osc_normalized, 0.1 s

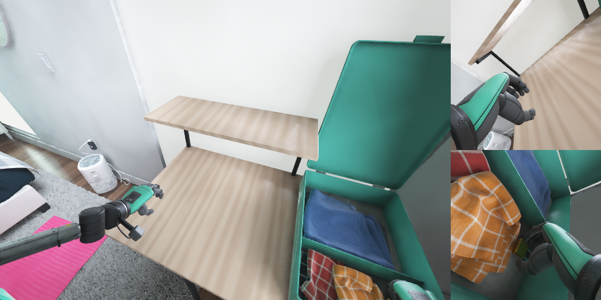R 240 -466 26, -14 -29 -95, 97 -22 -8, 46, tips 15 18 124, 21 78 125, 5 79 125, -13 75 122, -27 78 110. L 431 302 135, 37 -2 -93, -90 26 -36, 40, tips 15 -19 124, 21 -74 125, 4 -75 125, -13 -74 122, -28 -77 109. Base. Head 6 37. Camera 97 9 675, 77 8 -63, 11 -99 0

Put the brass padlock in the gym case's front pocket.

[0.000, 0.000, 0.000, 0.000, 0.000, 0.000, -0.08, 0.002, 0.006, 0.003, -0.001, 0.006, 0.000, -0.006, -0.007, 0.007, 0.000, 0.000, 0.000, 0.000, 0.000, 0.000, 0.000, 0.000, 0.000, 0.000, 0.000, 0.000, 0.14, 0.000, 0.000, 0.000, 0.000, 0.000, 0.000, 0.000, 0.000, 0.000, 0.000, 0.000, 0.000, 0.000, 0.000, 0.000, 0.000, 0.000, 0.000, 0.000, 0.000]
